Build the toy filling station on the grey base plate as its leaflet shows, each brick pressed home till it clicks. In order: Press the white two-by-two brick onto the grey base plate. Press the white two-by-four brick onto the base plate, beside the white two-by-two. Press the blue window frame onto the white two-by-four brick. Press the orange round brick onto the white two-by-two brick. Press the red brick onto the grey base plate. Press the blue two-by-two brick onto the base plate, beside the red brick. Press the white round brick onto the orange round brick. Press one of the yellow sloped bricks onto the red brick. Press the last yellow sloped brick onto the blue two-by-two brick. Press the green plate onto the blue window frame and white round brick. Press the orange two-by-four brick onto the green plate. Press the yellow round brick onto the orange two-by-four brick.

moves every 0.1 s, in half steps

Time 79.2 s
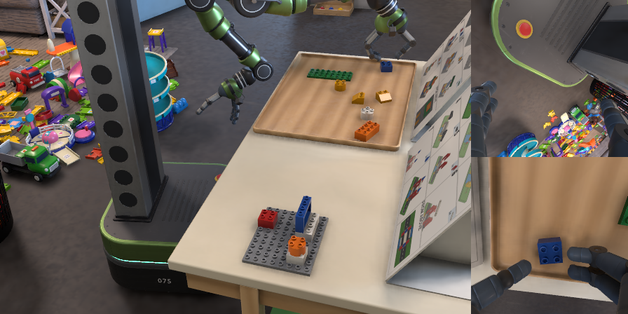C534 R601672625500600500400500510040t500471629i512528631m488528630e501610603 L468747690449586497420452464126t500575645i512426647m488426647e462636695

hold
hold
hold
hold
R494510498500498497500t500505500i500495500m500495500
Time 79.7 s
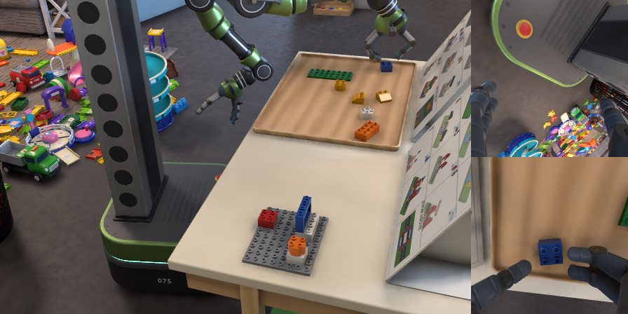C534 R601672624500600500400500510039t500471629i512528631m488528630e501610603 L468747690449586497420452464126t500575645i512426647m488426647e462636695

R491522499
R491526499i500495500m500495500
R496522499t500505500i500495500m500495500
Rt500505500i500495500m500495500
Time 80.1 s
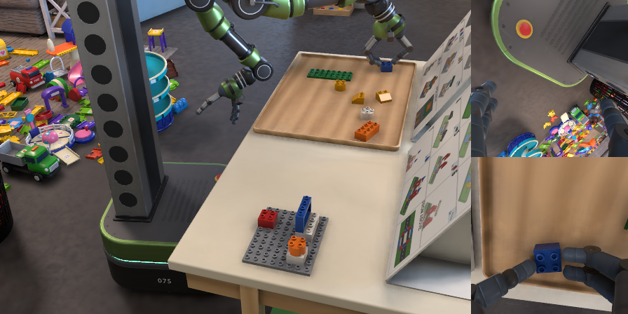C534 R600676624501600500400501509027t500477629i512522631m488521630e500611602 L468747690449586497420452464126t500575645i512426647m488426647e462636695

Rt500505500i500495500m500495500
Rt500505500i500495500m500495500
Rt500501499i500499499m500499499
Rt500502498i500498498m500498498
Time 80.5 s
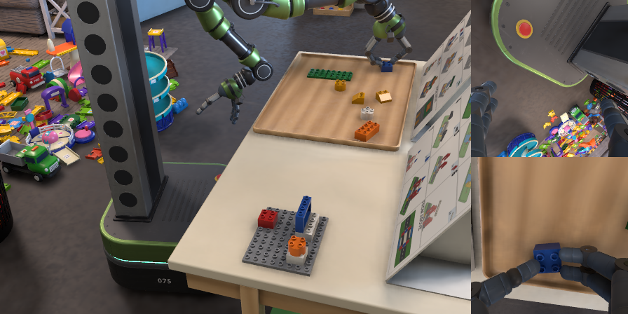C534 R600676624501600500400501509021t500481629i512519631m488519631e500611602 L468747690450586497420452464126t500575645i512426647m488426647e462636695

hold
Rt500504499i500496499m500497499
Rm500496499
Rt500505499i500495499
Rm500495498
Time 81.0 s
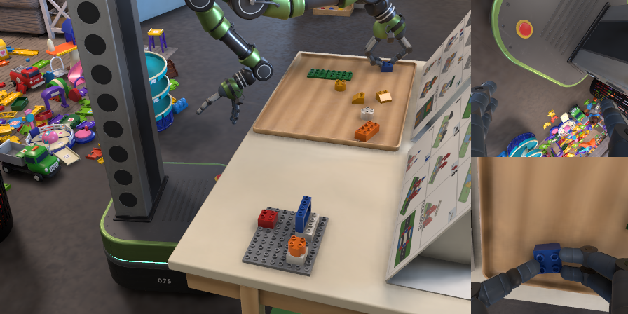C534 R601676624501600500400501509021t500481629i512519631m488519631e500611602 L468747690450586497420452464126t500575645i512426647m488426647e462636695

hold
hold
R489488485500504500500t500507496i500493497m500494497
R479474465500510500500m500493497
R458468428500520500500t500508496
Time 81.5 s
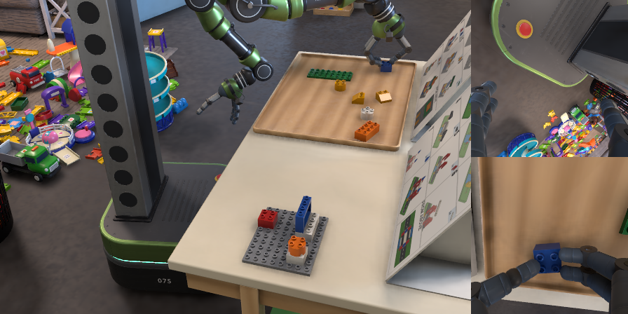C534 R599674621501600500401501512021t500481629i512519631m488519630e498613601 L468747690449586497420452464126t500575645i512426647m488426647e462636695

R441468398500530500500t500509496i500493497
R427474373500536500500t500509495i500492497m500492497
R421476364500540500500t500510495
R419476360500540500500
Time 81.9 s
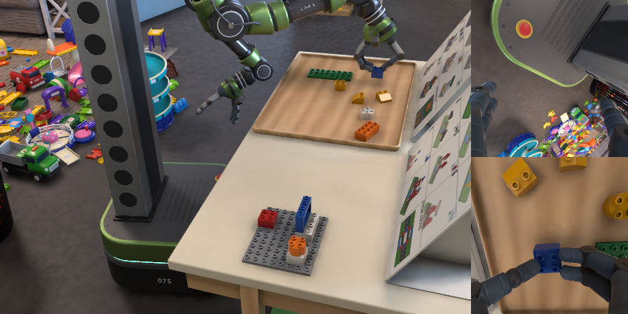C534 R588670601501600500405501532021t500481629i512519631m488519631e487622594 L468747690449586497420452464126t500575645i512426647m488426647e462636695

R419476360499540502500
R419480360499540502500
R419486360499542502500
R417492359499542502500
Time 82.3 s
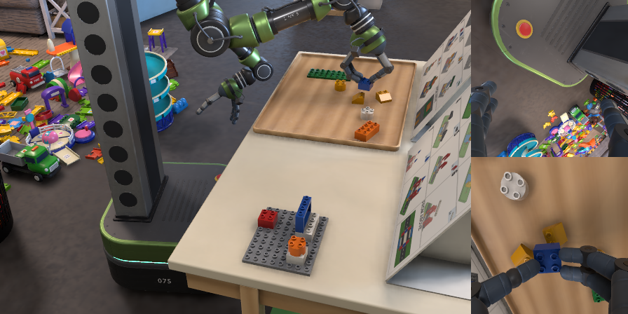C534 R575667578501600500415501553021t500481629i512519631m488519631e476628586 L468747690449586497420452464126t500575645i512426647m488426647e462636695

R419496360498542499500
R419498360498540499500
R420498358497540500500
R420498358499540502500
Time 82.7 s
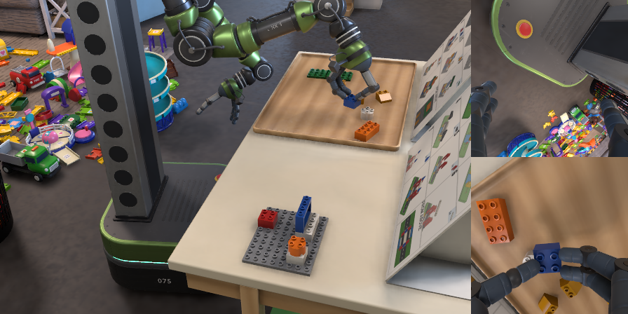C534 R562667554501600499429502571021t500481629i512519631m488519631e466632581 L468747690449586497420452464126t500575645i512426647m488426647e462636695

R419498360499542502500
R419498360497542500500
R419498360497542500500
R419498360497542500500
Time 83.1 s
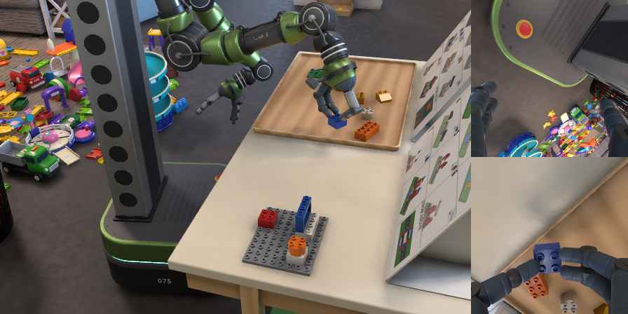C534 R549666531501600499448502586021t500481629i512519631m488519631e461633577 L468747690449586497420452464126t500575645i512426647m488426647e463636695

R417498359497540500500
R416498360497540500500
R419498360499540502500
R419498360499542502500
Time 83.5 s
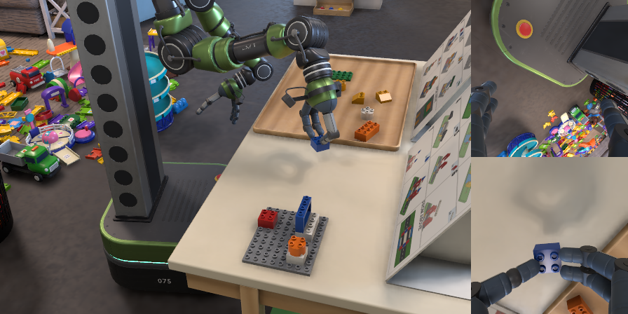C534 R535666508500600498469502595021t500481629i512519631m488519631e459633572 L468747690450586497420452464126t500575645i512426647m488426647e463636695

R419498360497542500500
R419498360497542500500
R418498361497540500500
R419496360497540500500
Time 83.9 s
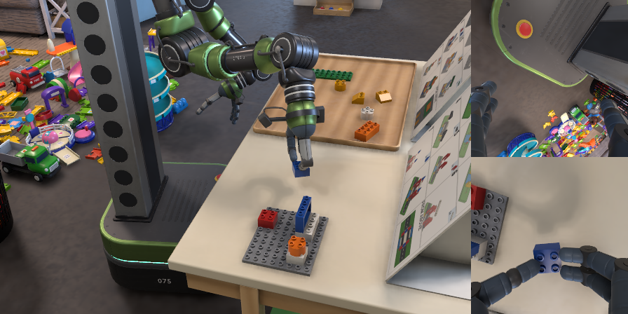C534 R522666484500600498493502600021t500481629i512519631m488519631e461631563 L468747690450586497420452463126t500575645i512426647m488426647e463636695

R419496360497540500500
R419496360497542500500
R419498363497542500500
R420504365499540502500
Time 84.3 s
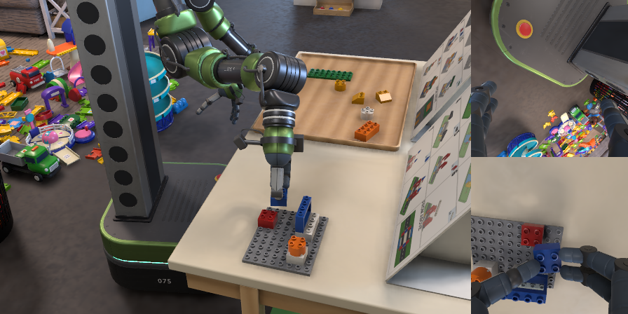C534 R509666461499600497516503599021t500481629i512519631m488519631e463626551 L468747690450586497420452463126t500575645i512426647m488426647e463636695

R424512373499538502500
R440522399497530500500
R457528429497522500500
R477526461
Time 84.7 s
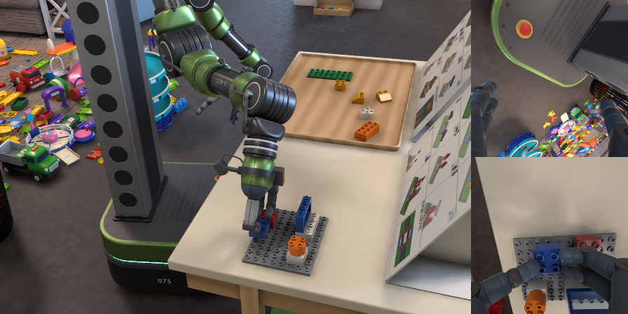C534 R500671445498600498532503595021t500481629i512519631m488519631e464620539 L468747689450586497420452463126t500575645i512426647m488426647e463636695

R488516482
R495510496 L499500502
hold
hold
